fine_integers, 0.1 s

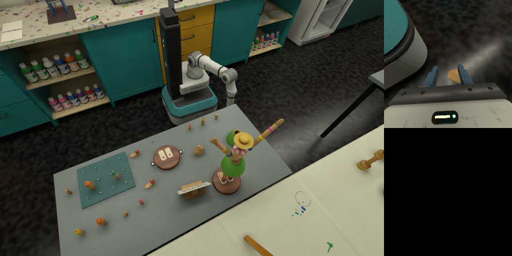R 269 -324 172, 35 59 -72, 87 -49 3, 48. Base. Camera -549 -1325 1662, 23 52 -82, 92 -39 1
26876,-32363,17240,-22590,-13430,-9241,4803,0,0,0

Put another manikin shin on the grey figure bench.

21555,-34343,15024,-23411,-12122,-9302,4803,-6,0,0
